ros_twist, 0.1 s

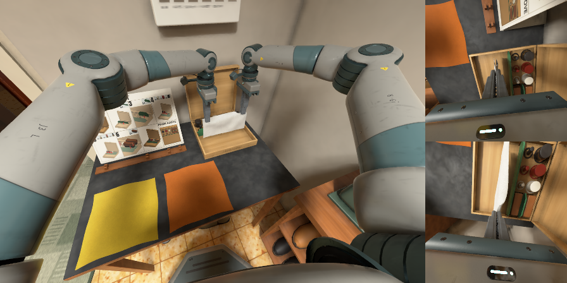R 721 -298 168, -1 0 -100, 99 14 -1, 2. L 694 -103 168, 0 0 -100, 99 15 0, 3. Head -11 46. Camera 136 -18 593, 68 -14 -72, -20 -98 0

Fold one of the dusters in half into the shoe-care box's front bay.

right_twist: {linear: {x: 0.097, y: 0.015, z: -0.048}, angular: {x: 0.00, y: 0.00, z: 0.00}}
right_gripper: {position: 0.000}
left_twist: {linear: {x: 0.094, y: 0.013, z: -0.049}, angular: {x: 0.00, y: 0.00, z: 0.00}}
left_gripper: {position: 0.006}
head: {pan: 0.00, tilt: 0.00}
